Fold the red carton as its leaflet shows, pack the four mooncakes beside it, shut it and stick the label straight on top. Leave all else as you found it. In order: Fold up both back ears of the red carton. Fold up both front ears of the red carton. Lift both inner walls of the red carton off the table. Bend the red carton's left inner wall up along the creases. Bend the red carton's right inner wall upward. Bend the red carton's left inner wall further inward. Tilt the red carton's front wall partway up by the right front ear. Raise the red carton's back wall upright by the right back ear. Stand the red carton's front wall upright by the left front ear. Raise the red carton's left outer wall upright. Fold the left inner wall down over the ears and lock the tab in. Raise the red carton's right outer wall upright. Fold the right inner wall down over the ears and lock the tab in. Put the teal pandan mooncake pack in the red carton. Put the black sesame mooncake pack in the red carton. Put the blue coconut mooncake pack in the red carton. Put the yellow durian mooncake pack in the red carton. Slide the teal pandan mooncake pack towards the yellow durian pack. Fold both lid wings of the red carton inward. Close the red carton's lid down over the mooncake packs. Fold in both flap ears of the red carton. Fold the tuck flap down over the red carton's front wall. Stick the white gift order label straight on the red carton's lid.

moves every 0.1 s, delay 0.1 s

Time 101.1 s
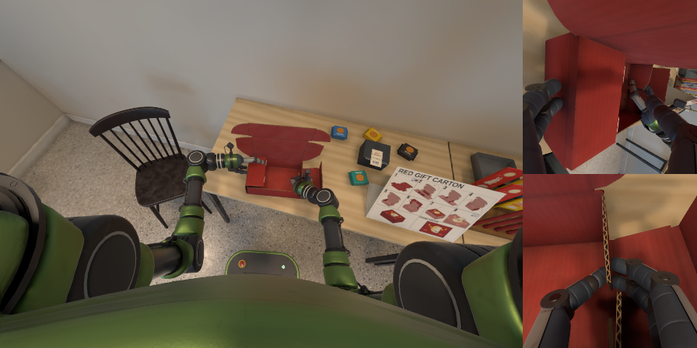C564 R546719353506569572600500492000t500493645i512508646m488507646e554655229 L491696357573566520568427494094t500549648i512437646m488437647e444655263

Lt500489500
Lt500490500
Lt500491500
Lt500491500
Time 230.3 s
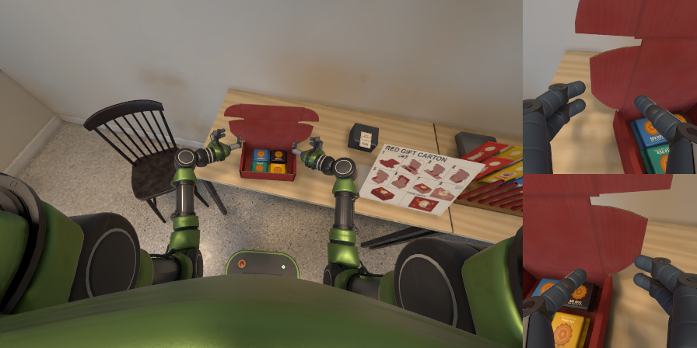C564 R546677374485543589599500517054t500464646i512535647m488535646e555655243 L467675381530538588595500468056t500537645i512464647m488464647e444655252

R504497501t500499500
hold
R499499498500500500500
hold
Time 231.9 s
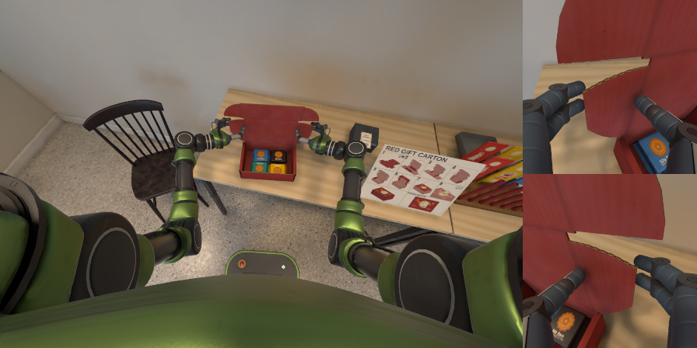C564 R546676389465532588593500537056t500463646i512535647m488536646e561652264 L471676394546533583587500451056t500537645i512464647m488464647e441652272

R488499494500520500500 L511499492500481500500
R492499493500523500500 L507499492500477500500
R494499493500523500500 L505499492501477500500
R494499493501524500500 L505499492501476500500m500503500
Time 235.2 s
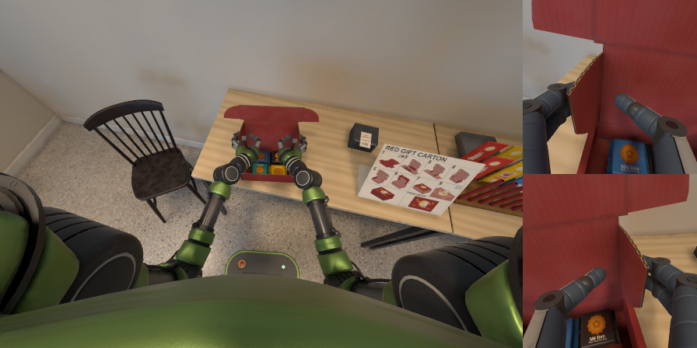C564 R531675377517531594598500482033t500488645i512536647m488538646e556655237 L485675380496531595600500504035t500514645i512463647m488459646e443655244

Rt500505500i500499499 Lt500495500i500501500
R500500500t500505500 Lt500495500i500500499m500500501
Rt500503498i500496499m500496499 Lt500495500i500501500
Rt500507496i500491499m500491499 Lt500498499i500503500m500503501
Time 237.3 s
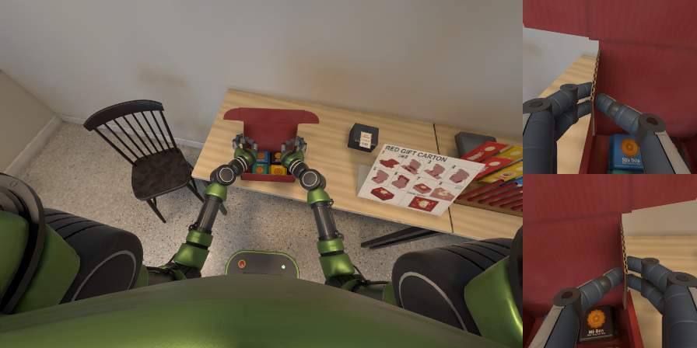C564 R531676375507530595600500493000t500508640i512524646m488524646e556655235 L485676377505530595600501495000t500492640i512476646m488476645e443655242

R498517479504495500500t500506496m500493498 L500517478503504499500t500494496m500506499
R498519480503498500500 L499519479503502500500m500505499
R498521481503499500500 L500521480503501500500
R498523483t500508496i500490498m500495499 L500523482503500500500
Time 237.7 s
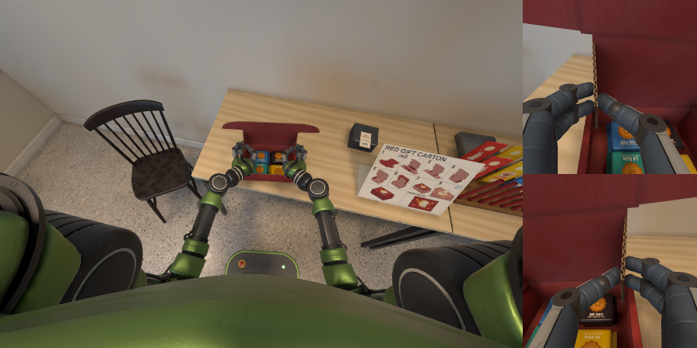C564 R531681368499525597600500501000t500507641i512524646m488523646e556655229 L485681370512525596599500488000t500493641i512476646m488476646e442654236

R498525484503499500500 L500524484503500499500
R498525486503499500500 L499525486503500499500
R498526488503500500500 L500526488503501499500
R499527490503500500500 L500527490t500493495
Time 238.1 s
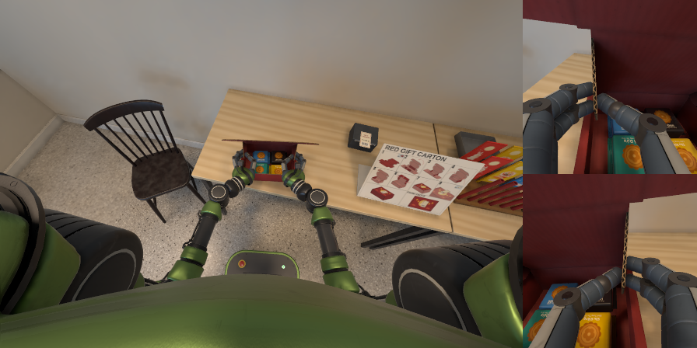C564 R530688362499521598600500501000t500507641i512524646m488523646e557654225 L485688365512521597599500488000t500492641i512475646m488476646e440654232

R499527491 L500527491502500500500
R499522493502499500500t500508494 L500522494502500500500
R499514496
hold
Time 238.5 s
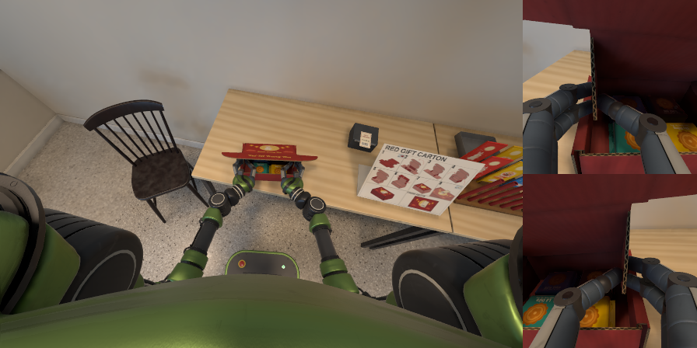C564 R530696359499517598600500501000t500507642i512524646m488523646e557654225 L485696361512518598599500488000t500492641i512475646m488476646e440654232

hold
L501501500
hold
Rt500504497i500495499m500498499
Rt500499500i500500501m500501500
Rt500498500i500501500m500502500
Rt500497500i500502500m500503500
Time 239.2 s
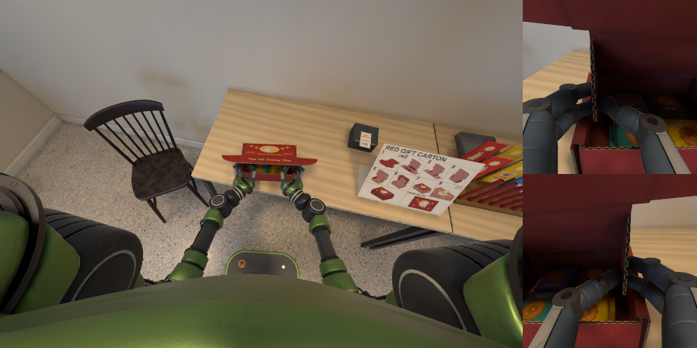C564 R530697358499517599600500501001t500506641i512526646m488524646e557654225 L485698361512517598599500488000t500492641i512475646m488476646e440654232

Rt500496500i500503499m500504500
Rt500484502i500509500m500509500
Rt500467504i500519500m500519500
Rt500462504i500529499m500529499
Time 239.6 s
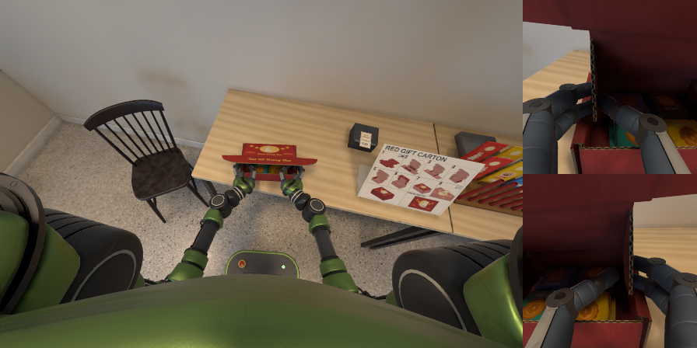C564 R530698358499517599600500501017t500497642i512532646m488531646e557654225 L485698361512517598599500488000t500492641i512475646m488476646e440654232

Rt500469503i500524500m500532498
Rt500477501i500511500m500514500 Lt500492495i500508499
Rt500487500i500499500m500499500
Ri500494500m500490501
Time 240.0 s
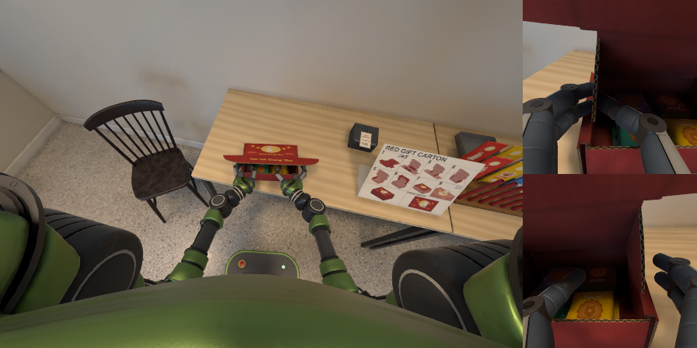C564 R530698358499517599600500501081t500460646i512556646m488559646e557654225 L485698361512517598599500488000t500492640i512476646m488476646e440654232

R502498492i500493500m500490500
R506497480498500500500i500493500m500491500
R509495467497500500500i500493500m500493500
R511493461495500500500
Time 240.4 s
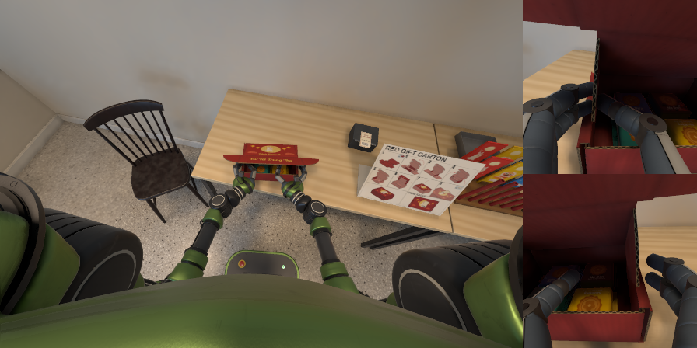C564 R531697355499518598600500502075t500456646i512548646m488547646e557653222 L485698361512517598599500488000t500492640i512476646m488476646e440654232

R509490457492501500500
R506486454487503501500
R504479454483504501500
R502473458480505500500
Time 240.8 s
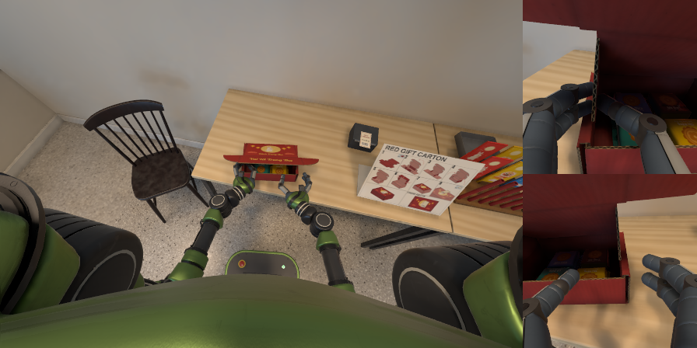C564 R534694340500529596600500500072t500456646i512545646m488544646e558649208 L485698361512517598599500488000t500492640i512476646m488476646e440654232

R501464467479503500500
R501457478478503501500 L500500500
R502451488477502501500
R502448496476502501500
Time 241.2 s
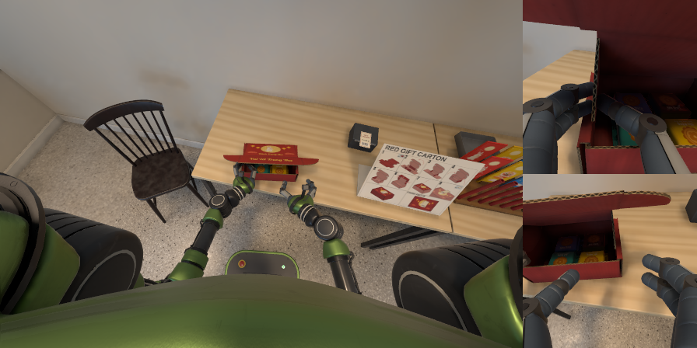C564 R534682329503552585600501497072t500455646i512545646m488544646e561643196 L485698361512517598599500488000t500492640i512476646m488476646e440654232

R503451504477502500500
R503459513479502500500
R503471525484502499500
R503483537488503498500
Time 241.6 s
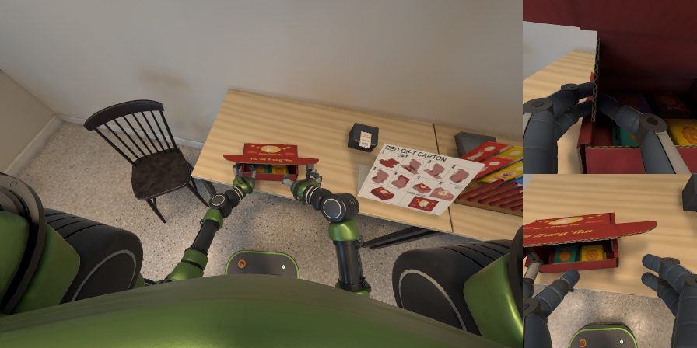C564 R535666330504572569600500495072t500455646i512545646m488544646e559648206 L485698361512517598599500488000t500492640i512476646m488476646e440654232

R503492545491503497500
R503496550492503496500
R502499545493503497500
R501503537494502497500t500498500 Lt500491494i500509498
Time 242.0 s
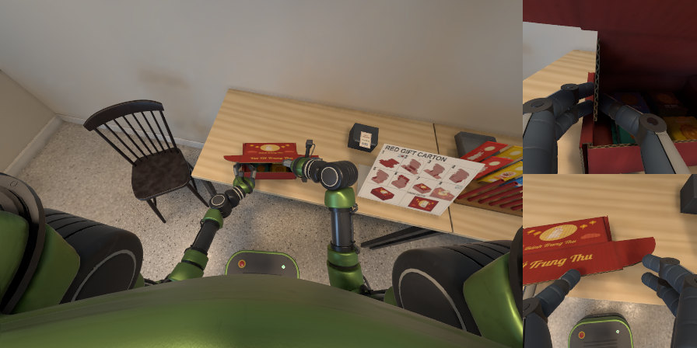C564 R536663345509579560600495492071t500456646i512545646m488544646e556655229 L485698361512517598599500488000t500492641i512476646m488476646e440654232

R499508520495502498500
R498513503495501499500
R497513493
hold
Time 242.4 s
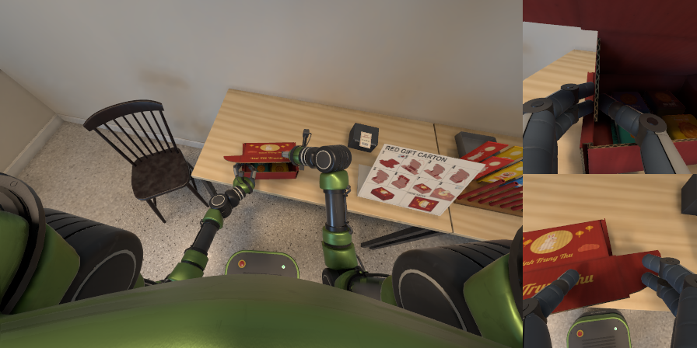C564 R536667352512583555599493490073t500455646i512545646m488544646e555655242 L485698360512517598599500488000t500492641i512476646m488476646e440654231

R499503496
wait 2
Rm500498501 Lt500493495i500506498m500504499
Lt500498499i500502500m500501500
Lt500501500i500499500m500499500
Lt500502500i500498500m500498500
Rm500498500 Lt500503500i500496500m500496500
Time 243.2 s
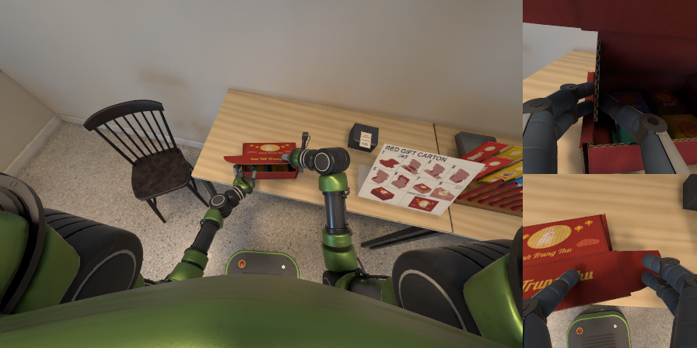C564 R535668350512583554599492490073t500455646i512545646m488545647e555655240 L485698361512517598599500488001t500494641i512475646m488475646e440654232

Lt500506500i500495500m500495500
Lt500525503i500487500m500487500
Rm500497500 Lt500536504i500481500m500480500
Lt500540504i500475501m500473501
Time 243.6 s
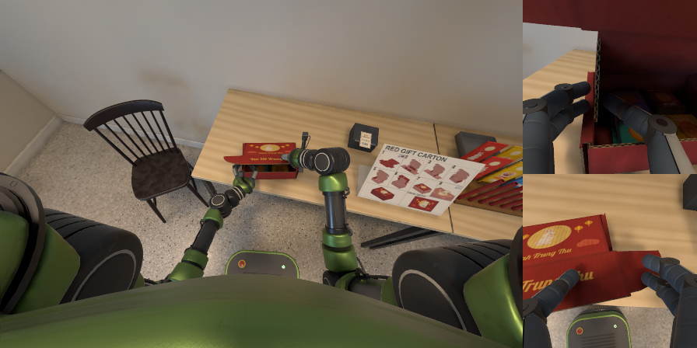C564 R535668350512583554599493490073t500455646i512545646m488544647e555655240 L485698361512517598599500488023t500507643i512467646m488467646e440654232

Lt500530501i500482500m500481500
Lt500518500i500492500m500492500
Rm500498499 Li500501500m500501500
R500500498 L499499496t500504500i500505500m500505500
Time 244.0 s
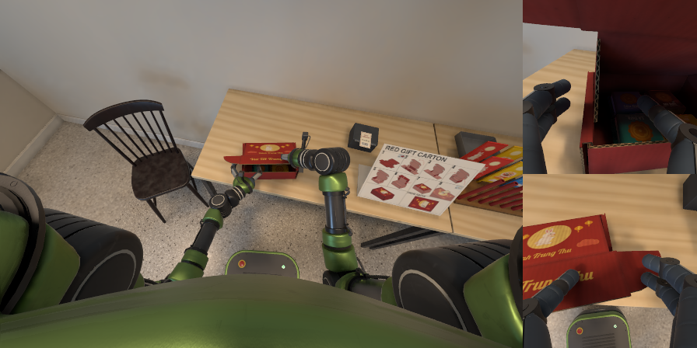C564 R535668350512583554599493490072t500455646i512545646m488544647e555655240 L485698361512517598599500488078t500542645i512448647m488446647e440654232

R500501497 L495498485499500500500i500507500m500506500
R500503496 L490496473498500500500i500506500m500507500
R499503495 L487494463496499500500m500506500
R499503494 L487491458494498501500
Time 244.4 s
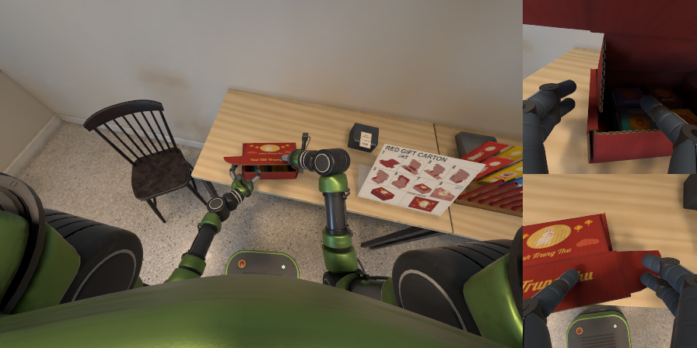C564 R536669350512583554599493490072t500455646i512545646m488543646e555655239 L483697355512519597599500488074t500545645i512454647m488453647e439653228

R499503495 L489487454489497501500
R500503496 L491482453485496501500
R500503497m500499501 L493475456481496501500
R500503497 L495467462480496502500
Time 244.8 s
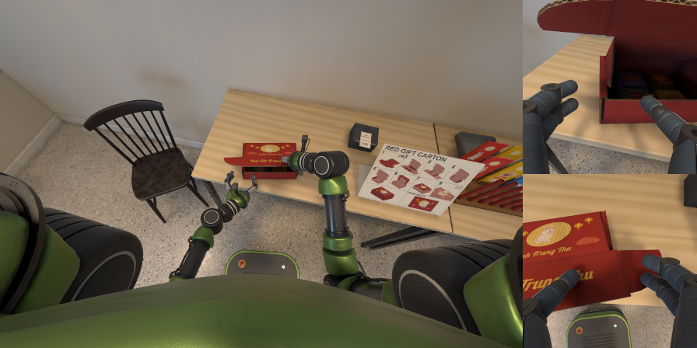C564 R535670349512583554599493490072t500455646i512545646m488543646e555655238 L479693340509532594600500491072t500545645i512455647m488456647e434647213

R500503497m500500501 L497459473478497502500
R500504497499500500500 L498453483477497502500
R500505496 L498448492475498501500
R500506495 L498449499475498502500
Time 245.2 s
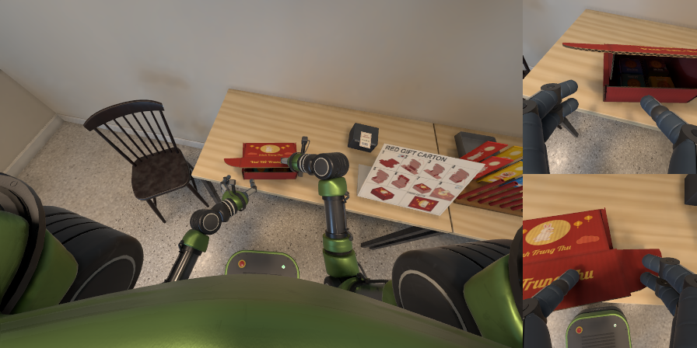C564 R535671348512583554599492490072t500455646i512545646m488543647e556655237 L478679331505555583600500494072t500545645i512455647m488456647e429642205

R500510493498500501500 L498460508477498502500
R500514492496500501500 L499475517479497503500
R500519489494500501500 L501493527482497504500
R499523488492500500500 L502507534484497505500
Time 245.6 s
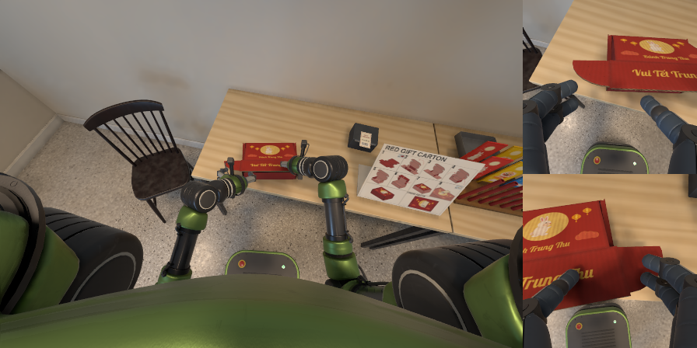C564 R535675346511585551599493491072t500455646i512545646m488543647e556655235 L478667334502575566600501496072t500545645i512455647m488456647e435649216

R499526486492500500500m500500499 L502517535485497506500
R499527487492500501500 L502522528486497505500
R499527488493500501500m500500499 L501527515488498503500
R499527489494500501500 L501531501489499502500
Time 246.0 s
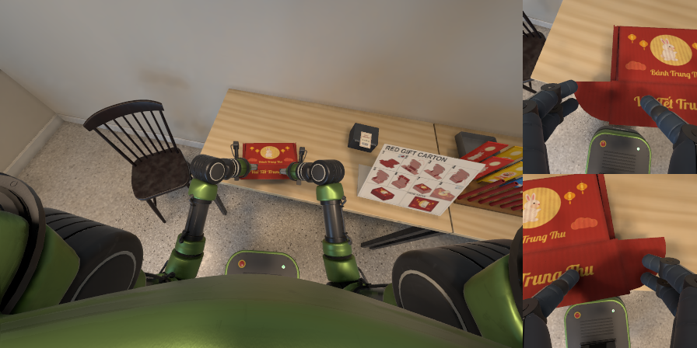C564 R535684341511590543599492491072t500455646i512545646m488544646e556655233 L478673344495586551600507499072t500545645i512455647m488456647e441655236

R499526490495500500500 L500535491491500501500
R500525491495500500500 L500535487491500501500
R500522494496500500500 L499534487493500500500
R500518495496500500500 L500530490494500500500
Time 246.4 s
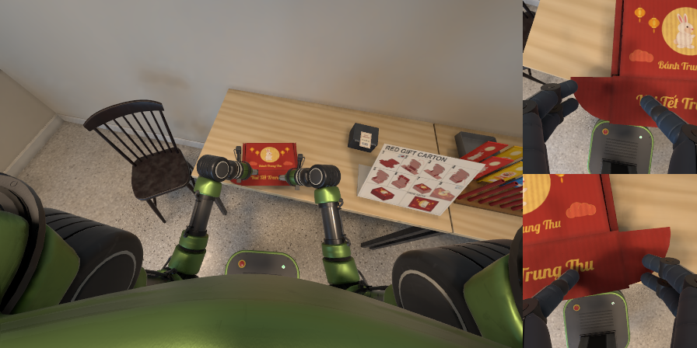C564 R535693338510592537599492492072t500455646i512545646m488544646e556655232 L478685342493591541600508499072t500545645i512455647m488456647e442655240

R500514497 L500527493496500500500
R500510498 L500524496497500500500
R500508498499500500500 L499523497498500500500
R500506498 L499520497498500500500
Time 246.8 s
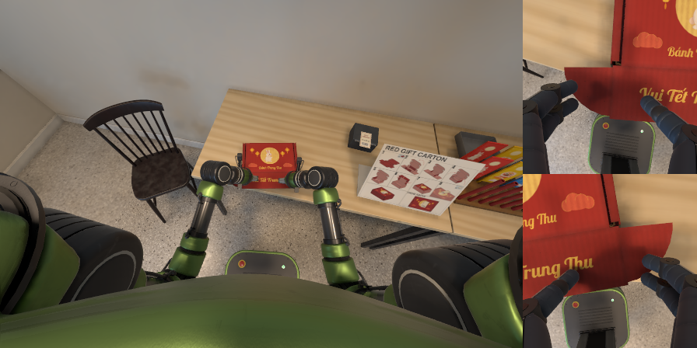C564 R535698337510593534599492492072t500455645i512545646m488544646e556655232 L478695340493593536600508498072t500545645i512455647m488456647e442655238

R500504498 L500514497
hold
hold
R500500499
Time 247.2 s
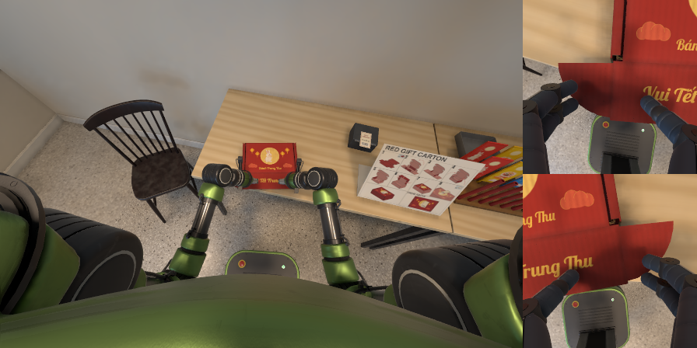C564 R535699337510594534599492492072t500455645i512545646m488544646e556655232 L478699339493594535600508498072t500545645i512455647m488456647e442655238

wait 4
R500499498
hold
Rm500500501
hold
hold
R501495500500499500500
R502492502
R505492506500497500500
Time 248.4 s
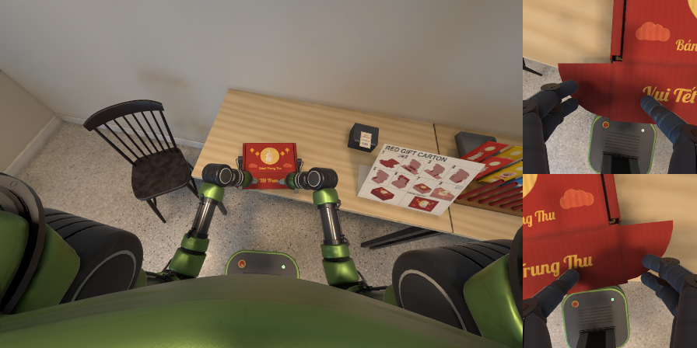C564 R535699337510594534599492492072t500455645i512545646m488544647e556655231 L478699339493594535600508498072t500545645i512455647m488456647e442655238

R508495509500496500500
R508502508500496500500
R505507506500497500500
R502507502 L500496499
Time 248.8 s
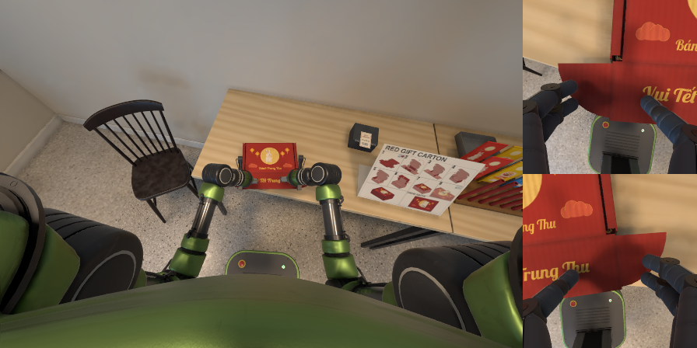C564 R537697340509594534600492496072t500455645i512545646m488544647e555655235 L478699339493594535600508498072t500545645i512455647m488456647e442655238

L501493499500499500500
L505492500500497500500
L508496501500495500500
L508502501500495500500
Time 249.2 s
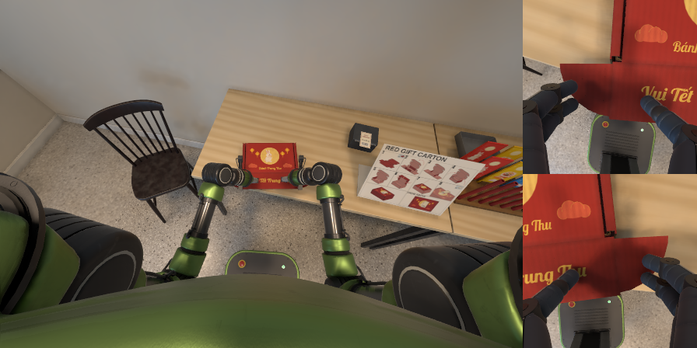C564 R537699340508594534600492497072t500455645i512545646m488544647e555655235 L479698339493594534600508499072t500545645i512455647m488456647e442655238

L505507500
L502506499
R500500499
L500501499
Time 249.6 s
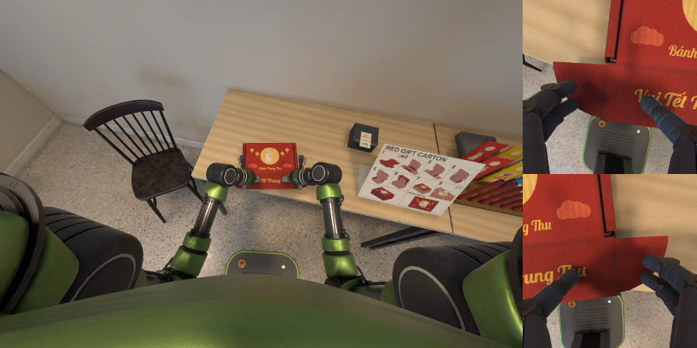C564 R537699340508594534600493497072t500455645i512545646m488544647e555655235 L481699340491594534600508504072t500545645i512455647m488456647e441655239

hold
L500500499
hold
R503501499500498503500 L498501498500501496500
R507504498500496510500 L493503497500504489500
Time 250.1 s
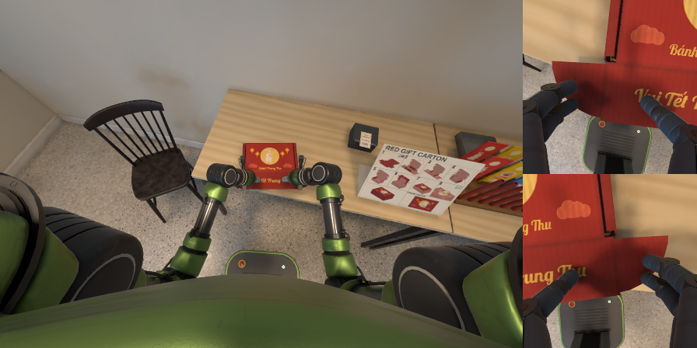C564 R537699340508594534600493497072t500455645i512545646m488544647e555655235 L481699340491594534600508503072t500545645i512455647m488456647e441655239

R509506498500493517500 L490506497500506483500
R509507499500492521500 L490507499501508479500
R507508501500492522500 L493508501501508478500
R506509502500492522500 L495509503501508477500
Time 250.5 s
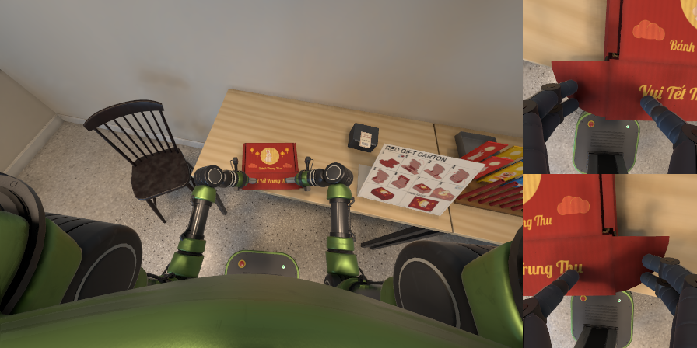C564 R540701340487593534599512505072t500455645i512545646m488543647e554655236 L478701340512593534599489496072t500545645i512455647m488456647e443654236

R504509503500492523500 L497509503500508477500
R502509503500492523500m500501499 L498509503500508478500
R499509503500492523500 L500509504500508478500
R497509503500492522500 L502509503500508478500
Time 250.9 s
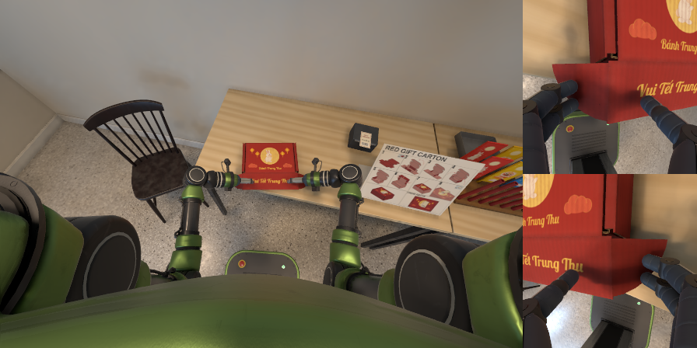C564 R540704341460586531591538514072t500455645i512545646m488543646e555655243 L478704340540586532592463487072t500545645i512455647m488456647e445655239

R495508503500493521500m500501500 L505508503501508479500
R493507502501493519500 L507508502501507481500
R492506501502494515500 L508506502503506485500
R492505501504496510500m500500501 L507505501504504489500
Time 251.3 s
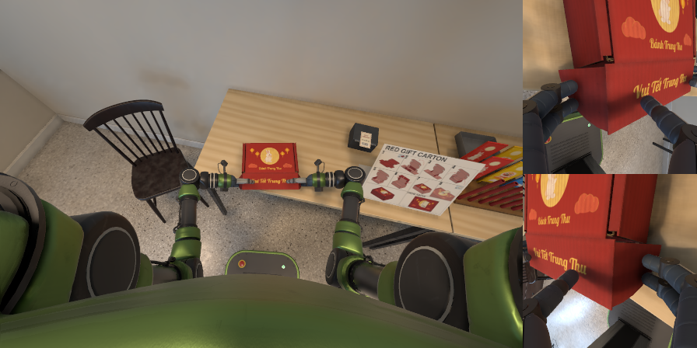C564 R538707342437573527578559522073t500455645i512545646m488545646e558655251 L480707341562574528579442479072t500545645i512455647m488456647e445655246

R494504501506498506500 L506504500507502494500m500501500
R496505500510499503500 L503504500510501497500
R498505500513499501500 L502505501513501499500
R499505501515500500500 L500505501514500500500
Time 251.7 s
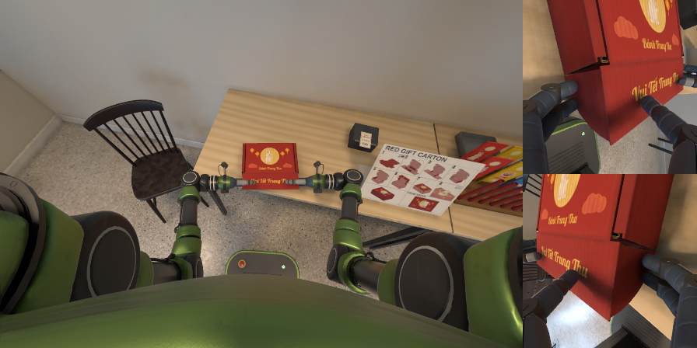C564 R536708342431566531573562529073t500455645i512545646m488545647e559655254 L482708342568566532573438471072t500545645i512455647m488456647e445655248

R500504501512500500500m500499500 L500504501512500500500
hold
R500501500503500500500m500498500
hold
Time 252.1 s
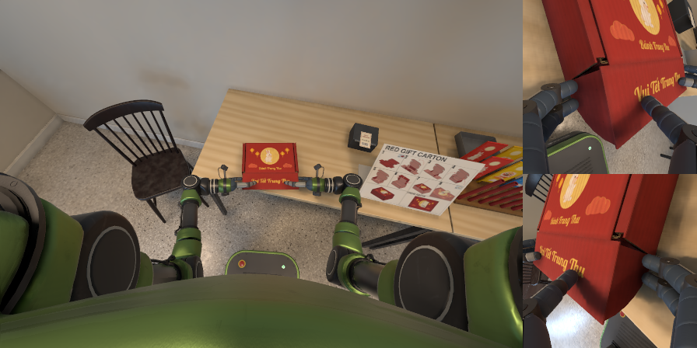C564 R536709343431561539573558537074t500454645i512545646m488545647e559655253 L482710343568561540573442464073t500546645i512455647m488456646e445655247

Rt500502500
hold
L501501500501500500500t500499500
R499501500501500500500
R498501500t500503500 L502501500502500500500t500498500
R497501500m500498500 L503501500
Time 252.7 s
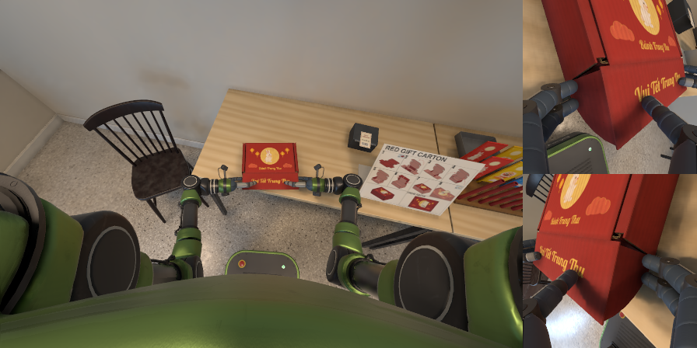C564 R536709343431561539573558537074t500454645i512545646m488544647e559655253 L482710343568561540573442464073t500546645i512455647m488456646e445655247

R496501500501500499500 L504501500
R494501500 L505501500t500498501
R494501500501499500500i500499500 L505501500
R495501500501499502500t500502501 L505501500501501499500i500502500
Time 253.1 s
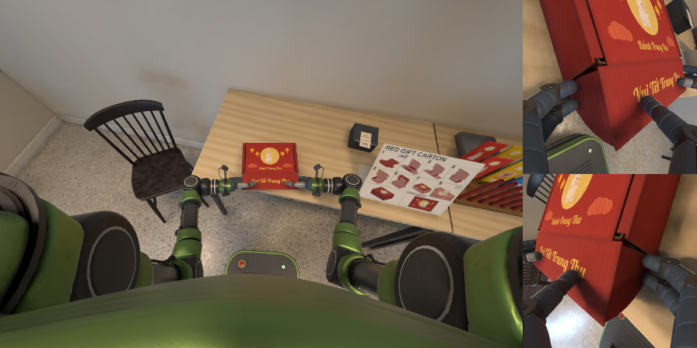C564 R536709344431561540573557538073t500455645i512545646m488545647e559655253 L483710343568560541573443463073t500545645i512455647m488455646e445655248

R496501501501498502500m500497500 L504501500501502498500i500503499
R497501500501499501500i500498501
R497502500i500497501m500496500 L503502501502501500500m500503501
R497502500502501498500t500501500 L502502500502499502500t500501500i500504500m500503501
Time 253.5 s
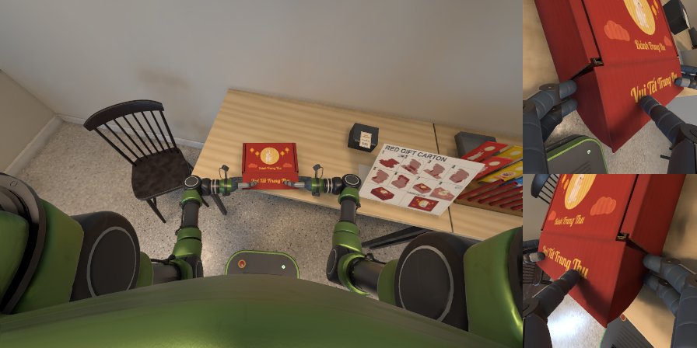C564 R535709344430559540571558539073t500456646i512545646m488545646e559655254 L484710343570559540572441462072t500544646i512454646m488455646e445655248

R498502499501501498500 L500502500
R502501499500501498500 L497501499500499502500m500504500
R504501499497500499500t500501500i500497500m500495500 L495500499498500501500i500504500
R504500499496500499500t500501500 L496499499496500501500
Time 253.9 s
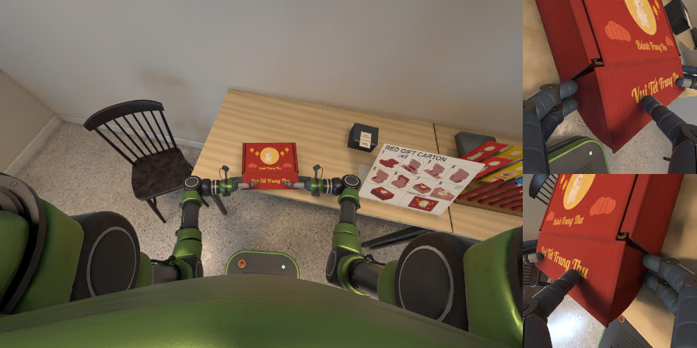C564 R535710344431559541572557539072t500455646i512545647m488545647e559655253 L483710343569560542573443462073t500546646i512456646m488456647e445655248

R502499499496500499500i500499500m500499500 L497499499496500500500t500498500i500500501
R501499498497500499500i500501500 Lt500497500i500498501m500499500
R501500499500500500500 L498499499501500500500
R502501500504500500500m500501500 L498501500504500501500t500497500i500499500m500498500
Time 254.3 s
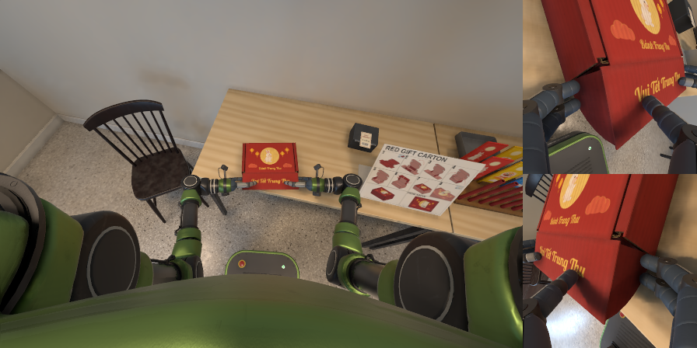C564 R536710343431562539573558537072t500454646i512543647m488542647e559655252 L482710343568562539573442464072t500547646i512457647m488458647e445655247

R504502501508500500500m500502500 L497502500507500501500t500497500
R504503501509500500500t500503500 L496503501509500500500
R504503500508500500500 L496503500508500500500
R502502500t500504500 Lt500496500
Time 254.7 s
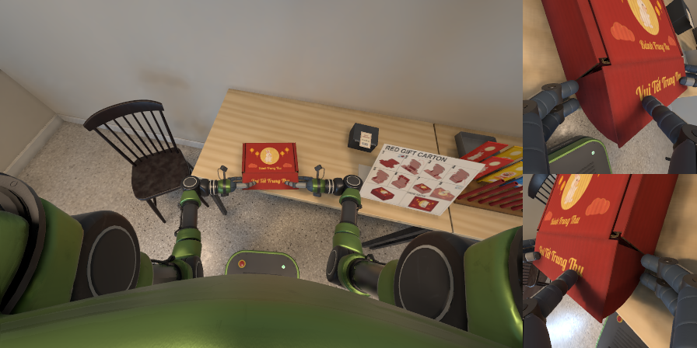C564 R537710344431559543573556541073t500453646i512544647m488543647e559655253 L481710343568559543573445460073t500547646i512456647m488457647e445655247

L499501500t500495499
Rt500505500
hold
Rt500506500 Lt500495500
R500501499499501497500 L500501499499498503500
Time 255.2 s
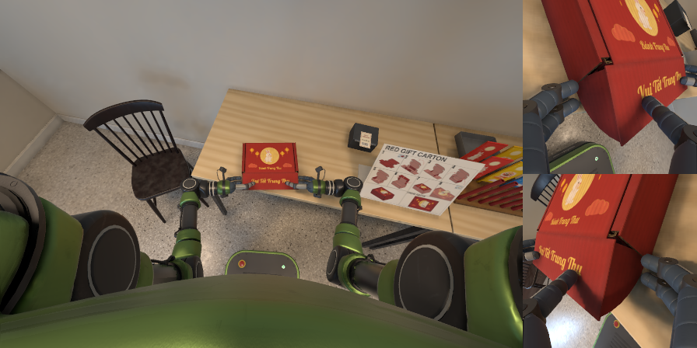C564 R537710344431557545572554543073t500453645i512544647m488544647e559655253 L481711343568557546573446458072t500546645i512456647m488457647e445655247

R500501498495504493500 L500501498496496506500t500495500
R500502497493507489500t500506500 L500502497493493510500
R500502496493509487500t500506500 L500502496493491513500t500495500
R500503496495510486500 L500502496494490514500
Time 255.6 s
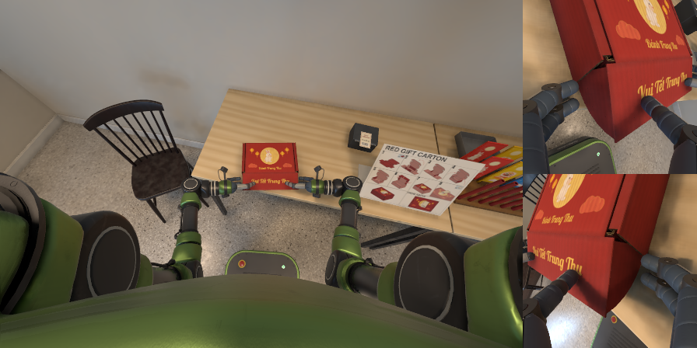C564 R538711343438564545578550536072t500454645i512544647m488544647e558655250 L481711343562564546579450465071t500545645i512456647m488457647e446655244

R501502497497510485500 L500502497497490515500
R501502498499509487500 L499502498499492512500
L499501499500495508500t500497501
hold
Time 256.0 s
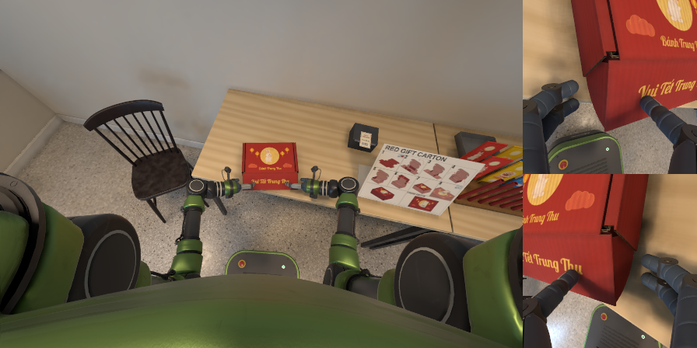C564 R538712343454574548589539526071t500455645i512544647m488544647e555655242 L480712342546574549589461475070t500544645i512456647m488457647e446655237

hold
hold
Lt500497500
R500500499500501498500 L500498499t500503500i500494500m500494500
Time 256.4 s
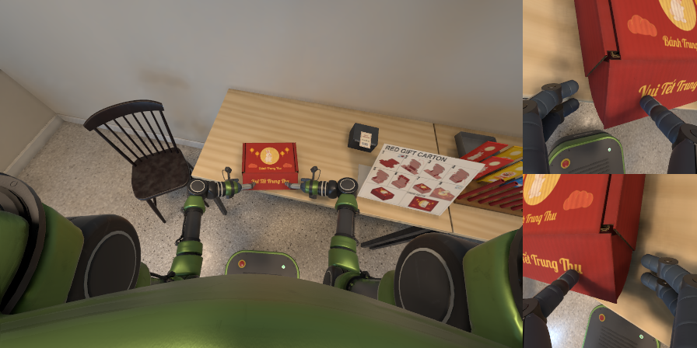C564 R538712343455575549589537525072t500455645i512544647m488544647e554655240 L480712342544575549590463476071t500544646i512456647m488457647e446654236

R498498497500503494500 L501488498500499501500t500514500i500486500m500485500
R496496495500506490500 L503476499498498502500t500526500i500479500m500478500
R493495493500508488500 L508468503495497505500t500528499i500478500m500475499
R491495493500508488500 L513466509491495508500t500518499m500482499
